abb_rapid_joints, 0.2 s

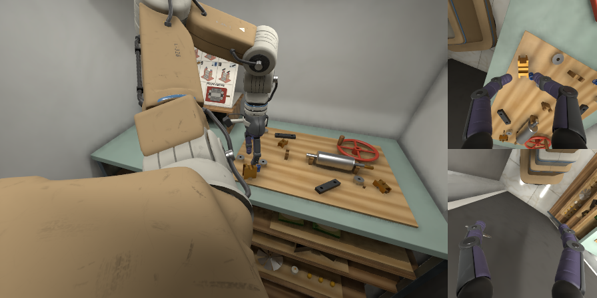R joints 161 17 -127 96 -77 61 65, 346 -216 298, 0 0 -100, 0 100 0, 126, tips 0 -74 146, 0 74 147. L joints 21 126 -30 120 -64 25 20, 211 546 102, 1 0 -100, 2 100 0, 36, tips 0 26 146, 0 -26 147. Torso joints 395. Base. Head 80 36. Camera 45 88 480, 14 79 -59, 99 -17 0
T_ROB_R: MoveAbsJ [160.6,16.9,-126.5,96.2,-76.7,61.2,64.9], vmax, fine, tool0;
T_ROB_R: g_MoveTo 126.1;
T_ROB_R: Set_thumb [0.0,-74.4,146.1];
T_ROB_R: Set_index [0.0,73.6,146.7];
T_ROB_L: MoveAbsJ [20.6,126.5,-30.0,120.5,-63.7,24.9,20.3], vmax, fine, tool0;
T_ROB_L: g_MoveTo 35.8;
T_ROB_L: Set_thumb [0.0,26.5,145.9];
T_ROB_L: Set_index [0.0,-25.9,146.9];
Set_torso [395.3];
Set_base [0.0,0.0,0.0];
Set_head [80.1,36.2];

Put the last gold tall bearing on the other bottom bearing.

T_ROB_R: MoveAbsJ [160.6,16.9,-126.6,96.1,-76.7,61.2,64.8], vmax, fine, tool0;
T_ROB_L: MoveAbsJ [19.9,124.7,-31.1,120.0,-63.0,22.9,19.6], vmax, fine, tool0;
T_ROB_L: Set_thumb [0.0,26.6,145.9];
T_ROB_L: Set_index [0.0,-26.0,146.8];
